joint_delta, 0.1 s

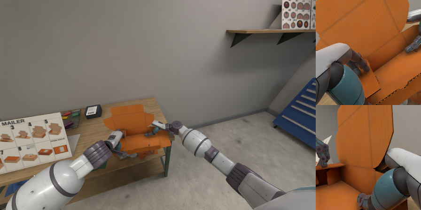R joints 36 31 -33 80 121 -43 -50, 693 -66 862, -2 81 -58, 73 41 54, 27, tips 31 40 151, 29 89 155, 6 86 155. L joints 41 46 -53 127 10 -71 56, 583 105 922, 22 -3 -98, -96 18 -22, 91, tips 21 -3 154, 30 -114 155, 3 -116 151. Torso joints 541. Base. Head -15 37. Camera 143 -22 1534, 77 -21 -60, -26 -97 0

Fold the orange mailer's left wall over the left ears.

R506496500493498494491510t490489502i501497500m500499500 L535478496447626447460499t500500499i500502500m503503504 T497 B500500500
